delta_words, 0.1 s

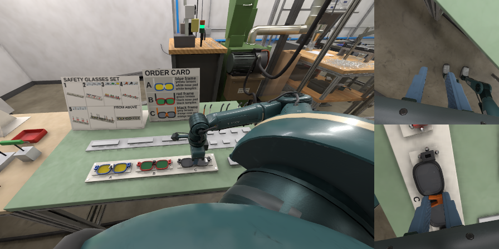R 35 488 311, -2 100 0, -9 0 100, 21. L -525 394 43, 0 100 1, 82 0 57, 32. Base. Head -40 42. Camera 525, 0 67 74, 100 0 0

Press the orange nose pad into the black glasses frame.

R down 2 tipaway 0 close 10 L right 0 B500500500
